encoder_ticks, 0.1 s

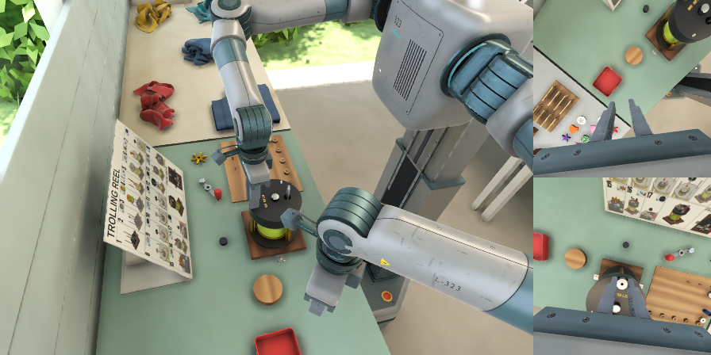R joints 86 3 -104 96 -96 77 89, 514 101 174, 0 0 -100, 8 -100 0, 23. L joints 110 76 -118 124 89 -81 8, 453 431 265, 0 0 -100, -63 -77 0, 31. Torso joints 862. Base. Camera 626 639 874, -18 -65 -74, -97 23 3
3029,2082,870,3138,959,2921,3062,23,3301,2914,708,3462,3062,1131,2136,31,862,0,0,2048

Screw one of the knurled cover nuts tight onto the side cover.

3029,2083,870,3138,959,2922,3064,18,3301,2914,708,3462,3062,1131,2136,31,862,0,0,2048
